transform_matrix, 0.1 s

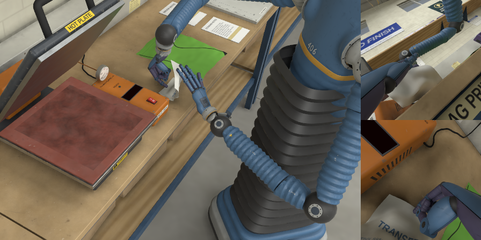R 553 -278 873, -38 39 -84, 59 -60 -54, 0, tips 22 47 90, 15 42 142, 7 34 81, -9 31 71. L 484 -213 869, 37 -82 -43, -18 40 -90, 31, tips 62 -120 84, 27 -161 111, 4 -172 118, -18 -163 113. Camera 1073 1242 2157, -27 -68 -68, -95 28 11
right matrix: 0.715 0.589 -0.377 0.553 0.699 -0.597 0.393 -0.278 0.006 -0.545 -0.839 0.873; gripper: 0.000; thumb: 0.022 0.047 0.090; index: 0.015 0.042 0.142; middle: 0.007 0.034 0.081; ring: -0.009 0.031 0.071
left matrix: -0.913 -0.178 0.367 0.484 -0.408 0.396 -0.823 -0.213 0.001 -0.901 -0.434 0.869; gripper: 0.031; thumb: 0.062 -0.120 0.084; index: 0.027 -0.161 0.111; middle: 0.004 -0.172 0.118; ring: -0.018 -0.163 0.113

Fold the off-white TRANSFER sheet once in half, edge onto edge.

right matrix: 0.716 0.587 -0.377 0.553 0.698 -0.603 0.387 -0.279 0.000 -0.541 -0.841 0.866; index: 0.010 0.070 0.150; middle: 0.007 0.034 0.080
left matrix: -0.912 -0.183 0.368 0.483 -0.411 0.406 -0.816 -0.211 0.000 -0.895 -0.445 0.866; ring: -0.018 -0.162 0.113
